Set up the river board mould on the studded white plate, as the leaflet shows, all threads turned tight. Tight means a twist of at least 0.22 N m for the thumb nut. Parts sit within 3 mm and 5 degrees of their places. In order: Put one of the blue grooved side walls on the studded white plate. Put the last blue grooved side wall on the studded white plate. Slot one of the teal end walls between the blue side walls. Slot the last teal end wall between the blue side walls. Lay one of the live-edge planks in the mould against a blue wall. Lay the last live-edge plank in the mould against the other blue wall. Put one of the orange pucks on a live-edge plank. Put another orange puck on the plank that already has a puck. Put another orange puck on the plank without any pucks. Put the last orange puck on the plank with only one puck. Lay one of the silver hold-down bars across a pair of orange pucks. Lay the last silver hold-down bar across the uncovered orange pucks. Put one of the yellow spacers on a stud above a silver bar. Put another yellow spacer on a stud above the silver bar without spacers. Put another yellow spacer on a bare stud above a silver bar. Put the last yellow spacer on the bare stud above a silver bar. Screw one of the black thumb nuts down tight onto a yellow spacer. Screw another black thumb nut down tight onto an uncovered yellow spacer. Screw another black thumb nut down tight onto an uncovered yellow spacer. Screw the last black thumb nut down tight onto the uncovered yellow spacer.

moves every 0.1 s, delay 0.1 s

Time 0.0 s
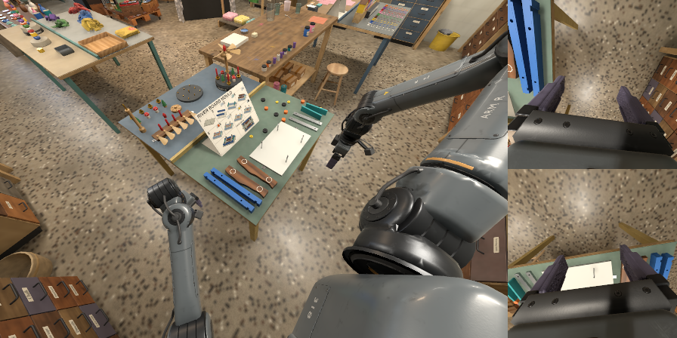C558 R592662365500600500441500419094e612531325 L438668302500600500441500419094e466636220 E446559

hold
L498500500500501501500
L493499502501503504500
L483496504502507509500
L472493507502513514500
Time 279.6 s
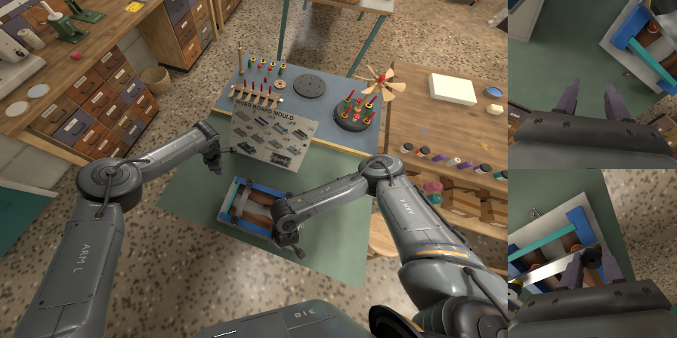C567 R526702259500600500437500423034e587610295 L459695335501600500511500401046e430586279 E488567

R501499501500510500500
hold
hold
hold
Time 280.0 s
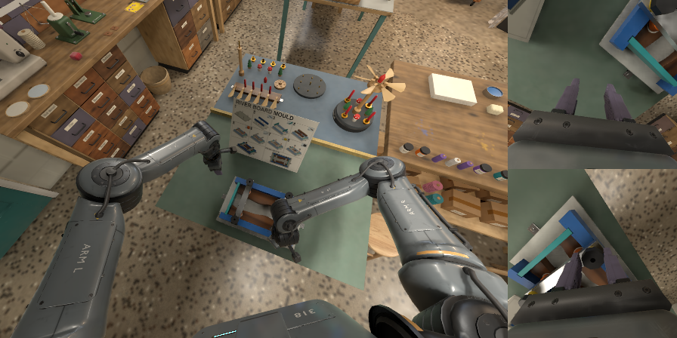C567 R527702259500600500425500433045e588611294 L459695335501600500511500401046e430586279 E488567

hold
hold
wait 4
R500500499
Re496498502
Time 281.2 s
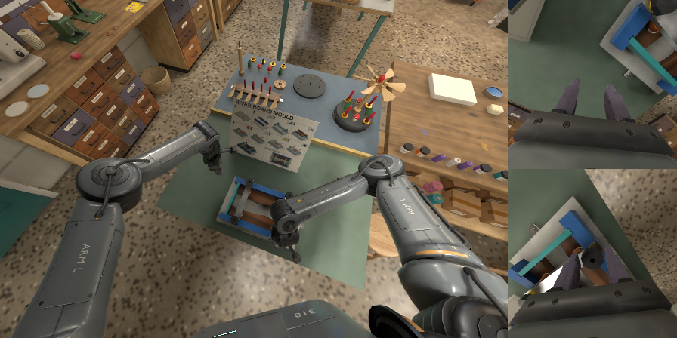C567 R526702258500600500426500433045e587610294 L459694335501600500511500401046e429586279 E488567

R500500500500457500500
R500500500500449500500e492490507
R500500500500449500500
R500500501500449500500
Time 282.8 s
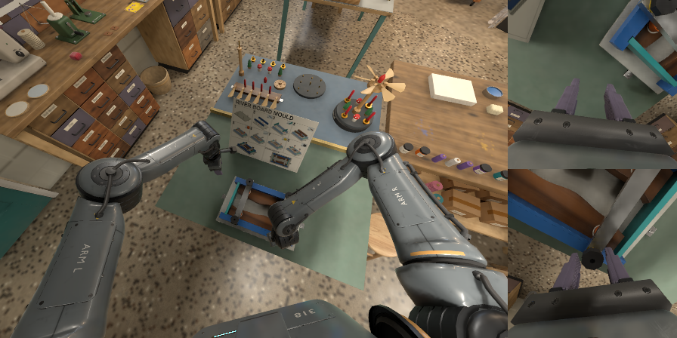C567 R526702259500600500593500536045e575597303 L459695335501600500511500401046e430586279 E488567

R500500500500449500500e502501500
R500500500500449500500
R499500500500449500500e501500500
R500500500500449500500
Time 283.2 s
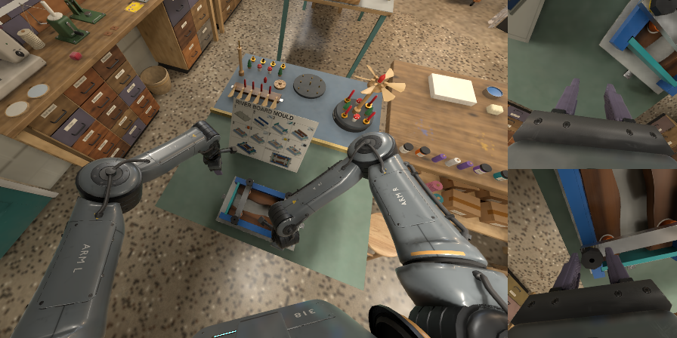C567 R527702258500600500541500591045e575596303 L459695335501600500511500401046e429586279 E488567

R501501499499449500500e502501499
R500500501500449500500
R500500500500452500460e498498501
R500500500500469500460
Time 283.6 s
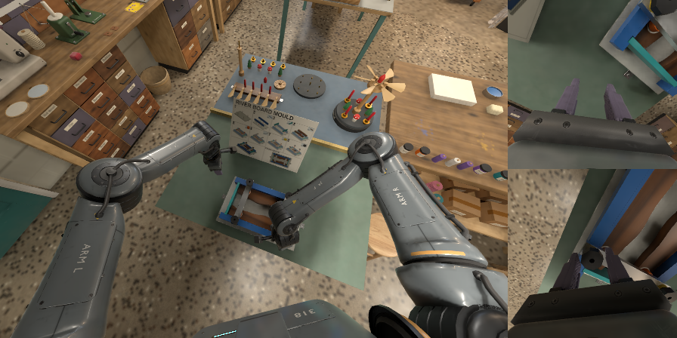C567 R527702258500600500465500594045e575596303 L459695335501600500511500401046e430586279 E488567

R500501500500487500460
hold
hold
R500500500500500500464
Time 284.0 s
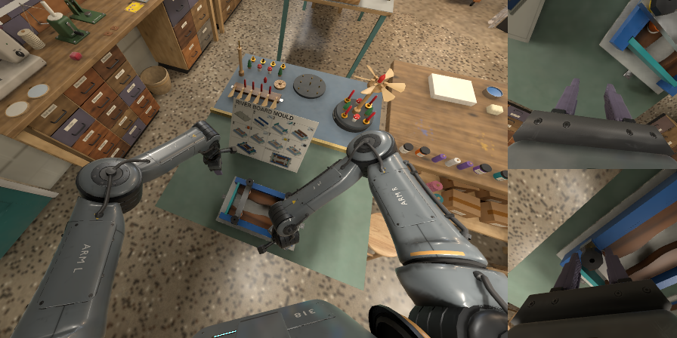C567 R527702259500600500432500573036e575596303 L459695335501600500511500401046e430586279 E488567

hold
hold
hold
R499500500500521500500
R499500500500542500500
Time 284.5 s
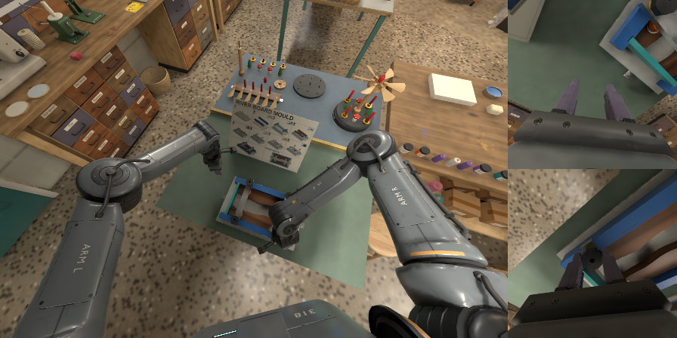C567 R527702258500600500432500573034e574596303 L459695335501600500511500401046e430586279 E488567

R499499500500549500500
R499499501500549500500
R499499501500549500500
R499499501500549500500
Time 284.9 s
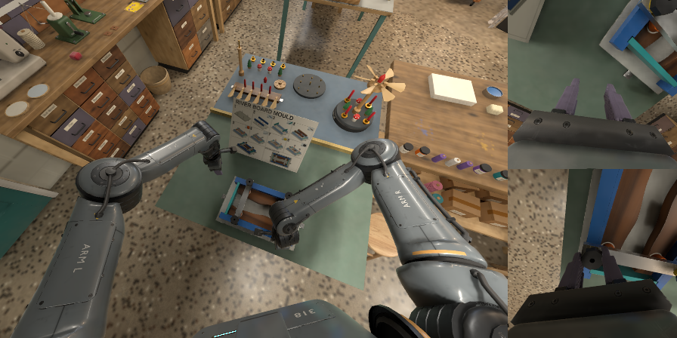C567 R527702258500600500493500600034e579601301 L459695335501600500511500401046e429586279 E488567

R499499501500549500500
R499499501500548500500
R499499501500548500500
R499499502500549500500
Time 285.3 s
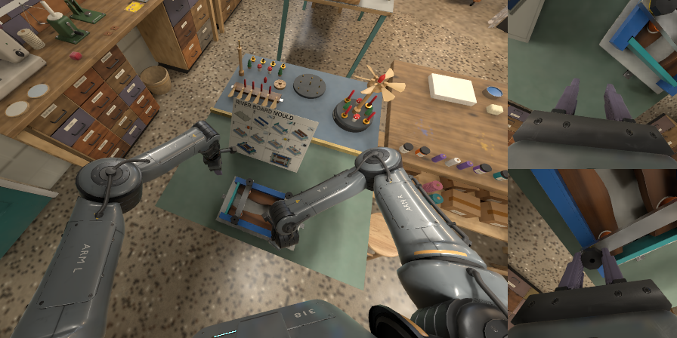C567 R527703258500600500569500572034e584606298 L459695335501600500511500401046e429586279 E488567

R499499502500549500500
R500499502500548500500e506506495
R500499502500549500500e503503497
R500499502500549500500e499497502
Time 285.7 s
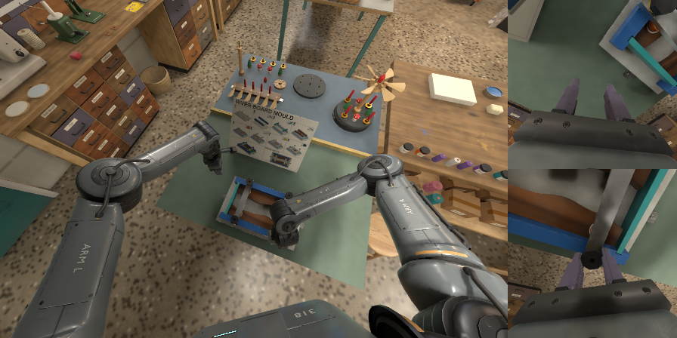C567 R526703258500600500600500506034e587610295 L459695335501600500511500401046e430586279 E488567

R500499502500549500500
R500499502500548500500e500499501
R501499502500548500500e499496502
R501499502500548500500 L500499501
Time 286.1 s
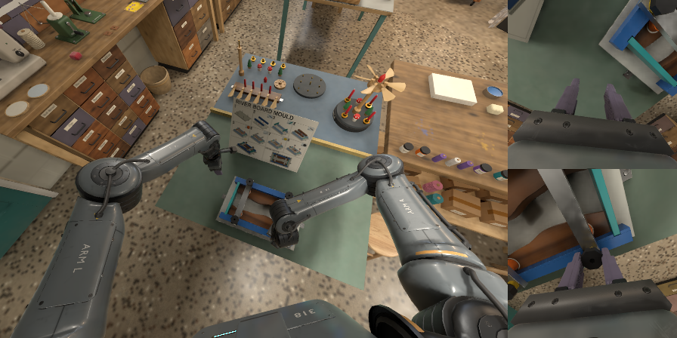C567 R526702258500600500577500437034e587610295 L459694335501600500511500401046e429586279 E488567

R501499502500541500500e503503497
R501499502501533500500e497495504
R501499501501530500500
R501499501500528499500
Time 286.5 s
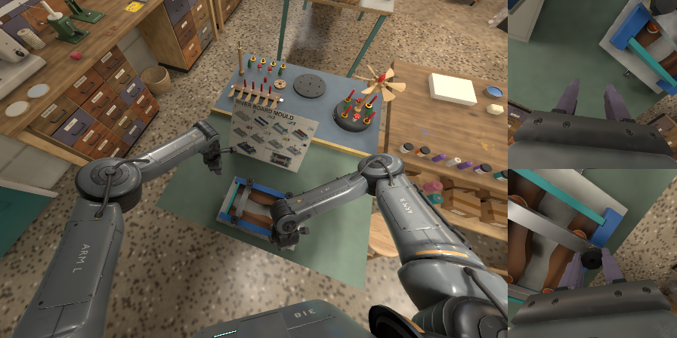C567 R526702258500600500535500406035e587610295 L459694335501600500511500401046e429586279 E488567

R501499501500519499500e500500500
R501499501500508500500
R500499501
hold
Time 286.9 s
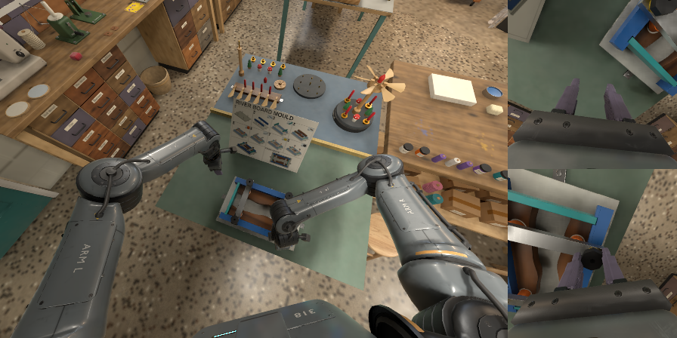C567 R526703258500600500510500400035e587610295 L459695335501600500511500401046e430586279 E488567

R500499501500501500510
hold
hold
hold
R500499500
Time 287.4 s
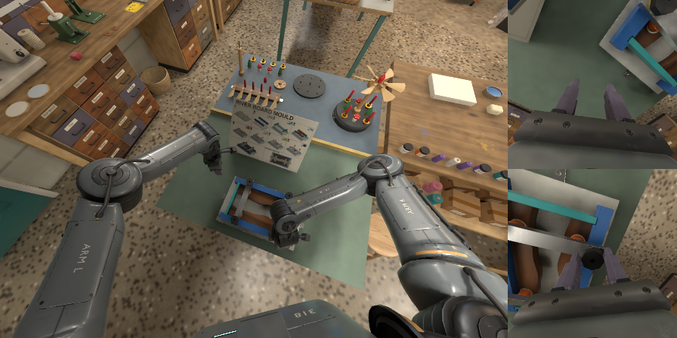C567 R526703259500600500509500400046e587610295 L459695335501600500511500401046e430586279 E488567

R501493499e496492506
R504485500e496482511
R519482506e516477507
R535484510
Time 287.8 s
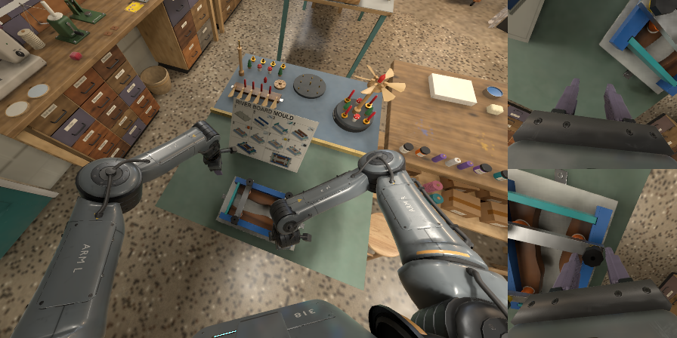C567 R527699259500600500509500400045e586606297 L459695335501600500511500401046e429586279 E488567

R547490511
R552496513
R553499514
R553500514
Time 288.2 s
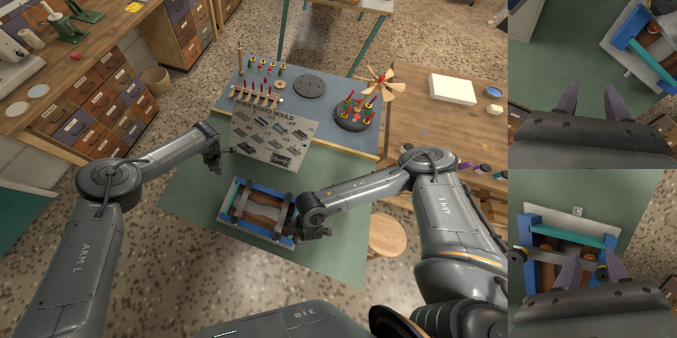C567 R546694264500600500509500400045e609597292 L459694335501600500511500401046e429586279 E488567

R551500513
R547500513
R535501510
R521501506
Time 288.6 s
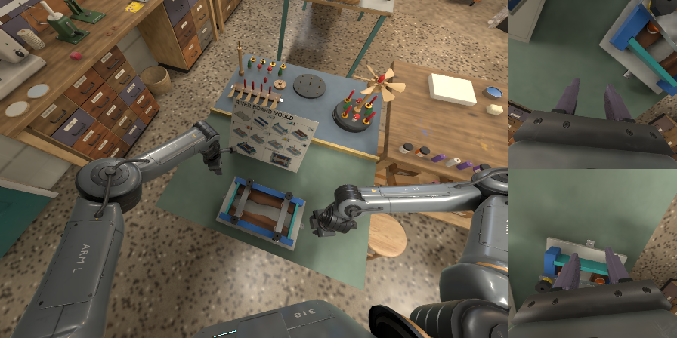C567 R568694270500600500509500400045e633587273 L459694335501600500511500401046e429586279 E488567

R509501503
hold
hold
hold
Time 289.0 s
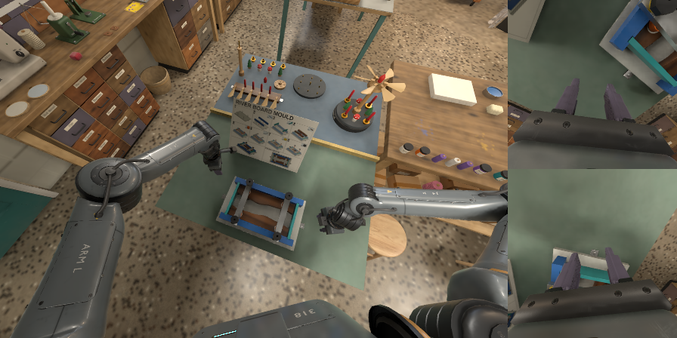C567 R574694271500600500509500400045e638585268 L459694335501600500511500401046e429586279 E488567

hold
hold
hold
hold
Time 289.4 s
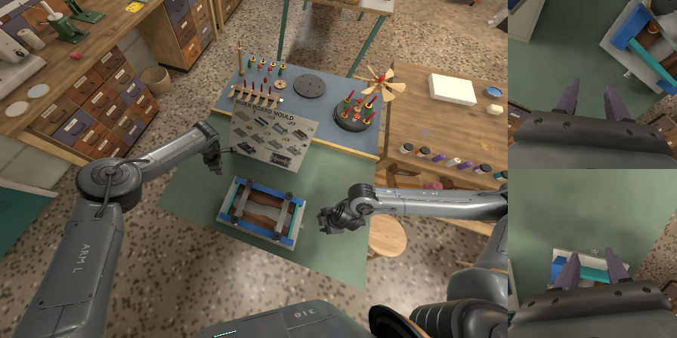C567 R574694271500600500509500400045e638585268 L459694335501600500511500401046e429586279 E488567

hold
hold
hold
hold
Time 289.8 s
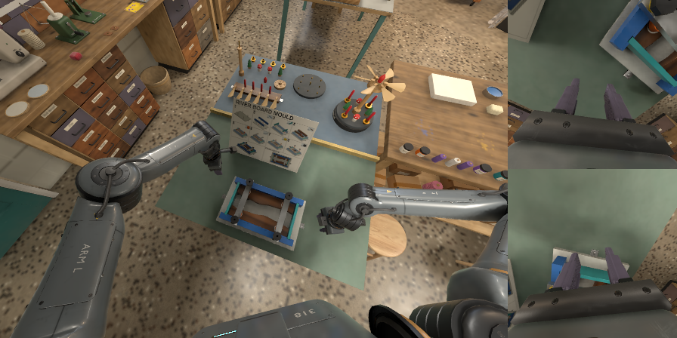C567 R574694271500600500509500400045e638585268 L459694335501600500511500401046e429586279 E488567

done
